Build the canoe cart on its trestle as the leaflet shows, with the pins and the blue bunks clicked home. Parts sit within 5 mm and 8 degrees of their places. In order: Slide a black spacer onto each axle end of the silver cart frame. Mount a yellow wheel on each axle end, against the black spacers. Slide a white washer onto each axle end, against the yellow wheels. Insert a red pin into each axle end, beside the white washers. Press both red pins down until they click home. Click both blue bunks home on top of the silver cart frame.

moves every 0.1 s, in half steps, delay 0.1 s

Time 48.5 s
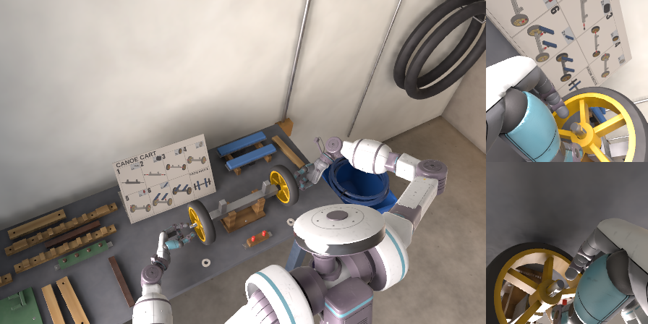C551 R591911556416505446517597482025t522526653i522590654m509554592e712839517 L471913485584496555552474419025t521474653i522410655m509445593e466900324

L529464535497502508500
L546508535497502508500e481492521
R500502502 L532546515497500506500e505514511
L513558494499500504500e521524497
L498542486
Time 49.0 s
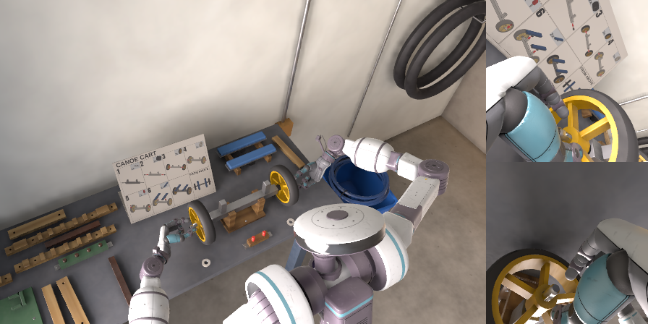C551 R593911557416508446519597485025t522526653i522590654m509554592e713838517 L474910489585503553552475418025t521474653i522410655m509445593e460895326

L492518489
hold
hold
hold
L500500500
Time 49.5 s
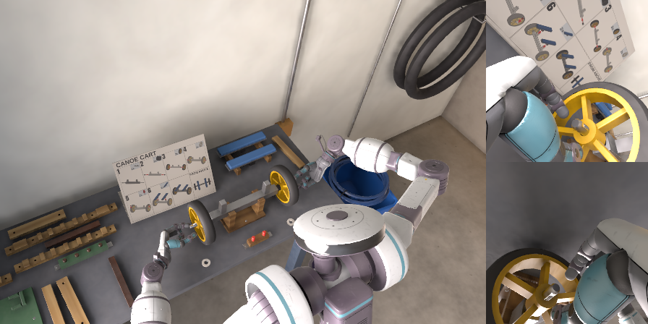C551 R593911557416508446519597485025t522526653i522590654m509554592e713838517 L474916487585503553552476418025t521474653i522410655m509445593e463897325

Lt500504501i500494501
Lt500516502i499481502
Lt500530501i500473501
Lt500533498i500471498
Lt500524496i500479496
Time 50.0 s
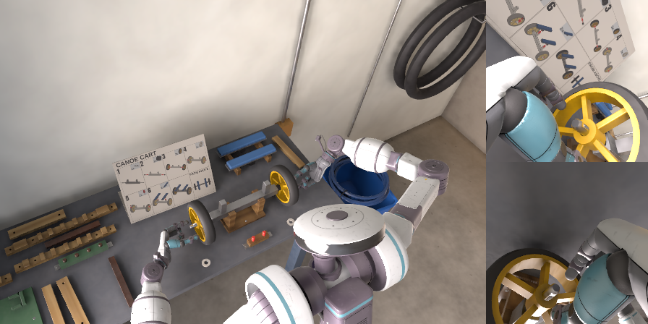C551 R593911557416508446519597485025t522526653i522590654m509554592e713838517 L474916487585503553552476418060t521496655i521387656m509445593e463897325

Lt500512497
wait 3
Ri500500501
Rt499493501i499509502
Rt499479502i499523502
Rt500468500i500531499
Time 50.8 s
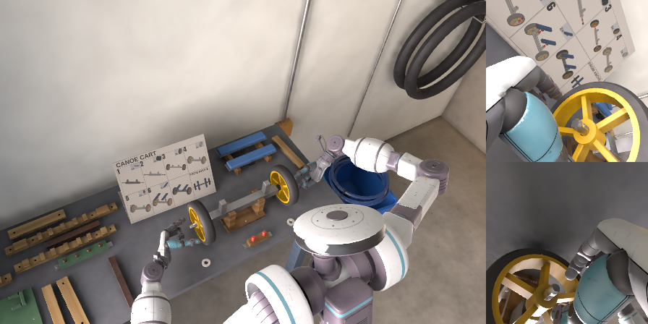C551 R593911557416508446519597485028t521525654i522592655m509554592e713838517 L474916487585503553552476418085t521514652i521371653m509445593e463897325

Rt501469497i501529496
Rt501479496
Rt500490498i500507498
hold
hold
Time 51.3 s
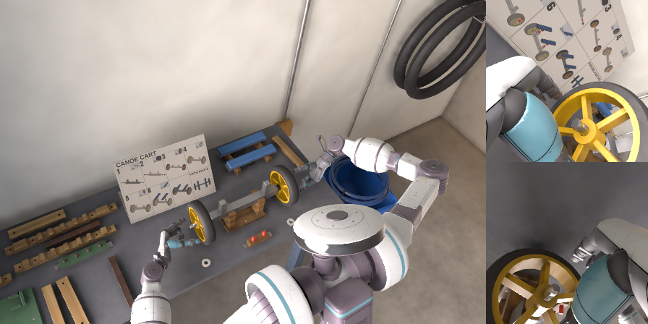C551 R593911557416508446519597485084t522487652i522629653m509554592e713838517 L474916487585503553552476418085t521514652i521371653m509445593e463897325

hold
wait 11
R510492475502500498500t500502501i500491502 L508504489497500508500t500492502i500508502
R519484450505500495500t500505502i500488502 L514506476492502517500t500489502i500512502
R531476442516498488500t500509501i500487501 L519506466488504527500t500487501i500514501
R538474447525494479500t500510501i500489500 L521506465487506533500t500488500i500511500
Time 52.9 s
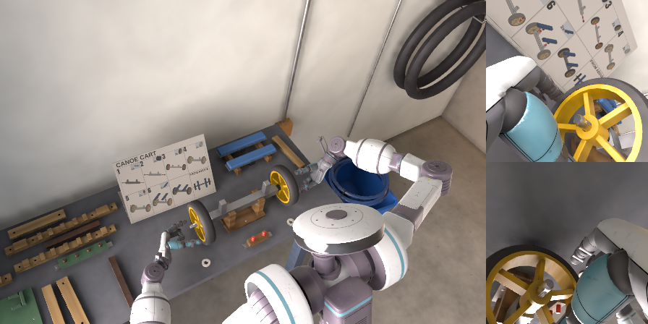C551 R594910553416510446521597486079t521488653i522621655m509554593e717836514 L475917485584509553553476419075t521507653i521378655m509445593e461893323

R542478462530492476500t500510500i500490500 L521506469485506536500t500490500i500510500
R542486472530492474500t500510500i500490499 L518506474485506536500t500490500i500510499
R539496483528492476500t500511500i500489493 L513504478485504534500t500491498i500511493
R534502487527494478500t500510499i501490487 L515506478488504531500t501490492i502510487
R525510483525494479500t500510495i502491483 L513502478488506531500t502490485i503509483
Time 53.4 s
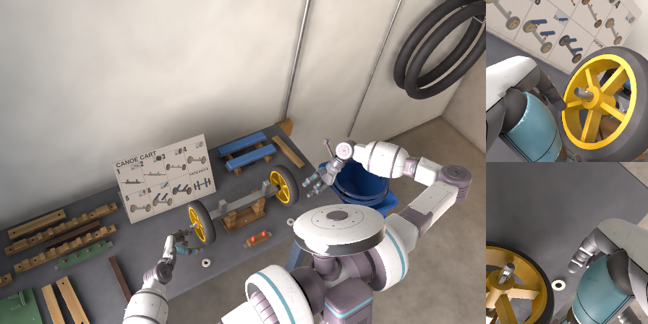C551 R605906543424540448540591512053t521505653i522602653m509554593e727829504 L480920477579540546556483419048t521490653i521398653m509445593e446866320

R512516475525494479500t501510488i501497492 L515504478488506531500t502490482i501503492e495476493
R498520471525494477500t502510483i501497494 L515502480488506531500t501495490i501503494e506498489
R484520467528494476500i501498497 L519506479485504532500t501496494i500500501
R475518466530494474500t501505491 L517504478485506534500t500494497i500504500m500500499
R473520464532492474500t500502500i500498499 L518508476485506536500t500500498i500501498m499500500
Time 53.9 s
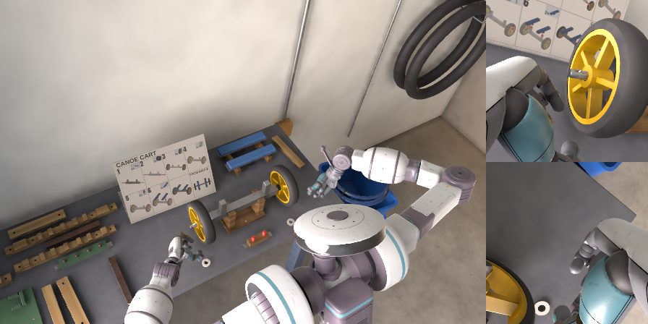C551 R608911537437564457555576534031t524522637i524592636m509554593e728828503 L483922471567565537556489418030t524476635i524407637m509445593e444858319

R471518465532492474500t501507500i501493498m500500497 L520506477484506538500t500500502i501502499
R469518465530494474500t500501499i499500500m499500500e450514551 L522506475484506538500t500494501i501507497m500500497
R467520465530494474500t500502498i500498499m499500500 L524508473485506536500t500501500i500500499m500500501
R465520465532492474500t500498498i500504501m500500502 L524510473487506535500t500497498i500503498m500501500
R465522463532492472500i500502501 L522510473488504531500t500504499i499496500m500500502
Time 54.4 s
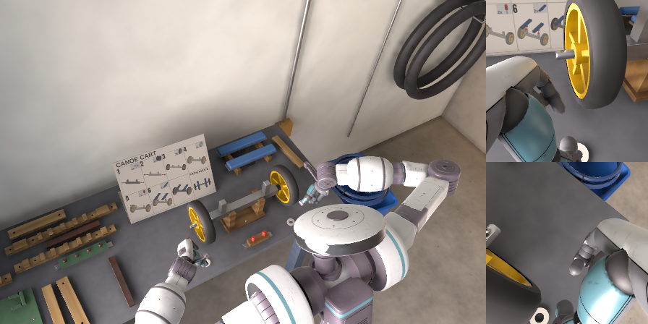C551 R601917529457586475566550556025t524526634i525589634m508554592e718832514 L487924464543587524555496416022t524471634i525413635m508445591e445861319

R463520460532494472500 L520510475488504525500
R462522458530494474500 L515508478492504517500
R460526458528494476500
R461526460528494476500e371548556 L503502496
R467522465523496481500 L500500500500500500500
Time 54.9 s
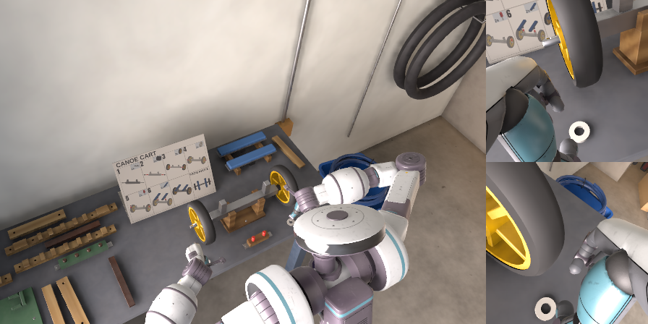C551 R593923520478598499570517569027t524525633i525591635m509554593e692843530 L491927458526595516552500415027t524475633i525409635m508445593e446865320

R473516474516496486500
R486512484507498491500
hold
hold
hold
